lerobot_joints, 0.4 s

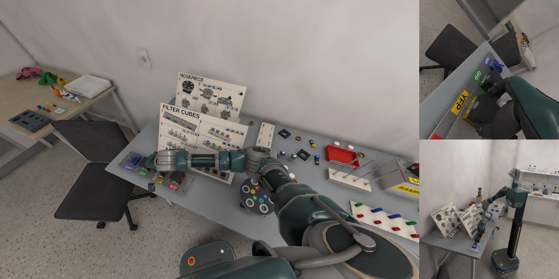R joints 51 17 -82 95 25 -58 25, 503 135 50, 20 -11 -97, 57 82 3, 46, tips 15 15 125, 23 76 125, 6 75 125, -10 43 56, -22 42 50. Torso joints 826. Base. Head -14 51. Camera 127 -20 682, 61 -15 -78, -24 -97 0
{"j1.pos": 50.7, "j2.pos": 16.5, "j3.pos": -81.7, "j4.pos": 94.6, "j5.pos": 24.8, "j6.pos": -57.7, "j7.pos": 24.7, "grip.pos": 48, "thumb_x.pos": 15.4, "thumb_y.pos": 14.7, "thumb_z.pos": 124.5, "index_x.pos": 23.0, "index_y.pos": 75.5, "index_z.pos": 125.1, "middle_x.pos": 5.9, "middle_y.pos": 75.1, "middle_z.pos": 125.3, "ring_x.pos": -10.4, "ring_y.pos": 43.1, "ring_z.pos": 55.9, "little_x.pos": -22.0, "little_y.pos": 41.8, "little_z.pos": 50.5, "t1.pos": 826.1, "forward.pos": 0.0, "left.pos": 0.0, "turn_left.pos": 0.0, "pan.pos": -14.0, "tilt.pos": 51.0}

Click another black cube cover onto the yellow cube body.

{"j1.pos": 51.0, "j2.pos": 15.9, "j3.pos": -81.5, "j4.pos": 92.3, "j5.pos": 29.1, "j6.pos": -57.4, "j7.pos": 22.9, "grip.pos": 32, "thumb_x.pos": 17.7, "thumb_y.pos": 52.7, "thumb_z.pos": 113.5, "index_x.pos": 21.5, "index_y.pos": 56.0, "index_z.pos": 120.4, "middle_x.pos": 5.4, "middle_y.pos": 55.8, "middle_z.pos": 119.0, "ring_x.pos": -10.8, "ring_y.pos": 42.6, "ring_z.pos": 55.6, "little_x.pos": -21.6, "little_y.pos": 41.8, "little_z.pos": 50.4, "t1.pos": 826.1, "forward.pos": 0.0, "left.pos": 0.0, "turn_left.pos": 0.0, "pan.pos": -14.0, "tilt.pos": 51.0}
